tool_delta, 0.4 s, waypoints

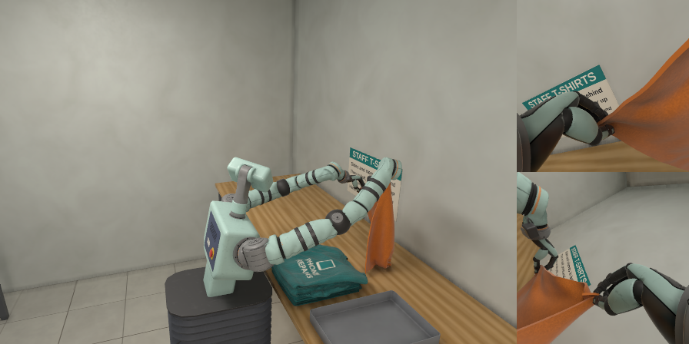R 551 480 1408, 35 79 51, 16 -58 80, 0, tips 13 37 103, 19 48 105, 4 42 102. L 507 632 1611, 47 88 -10, -71 31 -63, 0, tips 14 -34 103, 19 -47 105, 4 -47 104. Base. Camera 960, 0 31 95, 100 1 0

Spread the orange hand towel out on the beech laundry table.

R492500487497498504500t502517492i498487494m500499500 L506481448502488515499t502481491i498512495m500505498
